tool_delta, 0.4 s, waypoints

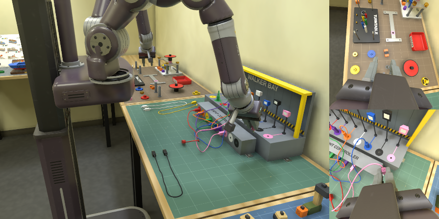R 300 392 815, 47 75 46, 79 -12 -60, 12. L -104 344 1574, -1 78 62, 100 -3 6, 36. Base. Camera 531, 0 38 92, 100 1 0

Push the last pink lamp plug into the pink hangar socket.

R529532551494527523488 L500501500 B500500500
